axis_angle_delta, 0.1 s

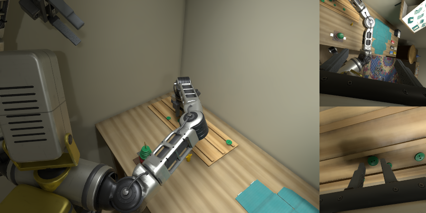R 585 -260 39, 0 0 -100, -61 -79 0, 37. L 226 -43 581, 1 -71 -70, -54 -60 59, 110. Base. Camera -180 -378 754, 73 22 -64, 29 -96 0

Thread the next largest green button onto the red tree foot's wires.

right position: 0.0 0.0 -1.6
left position: 0.0 0.0 0.0
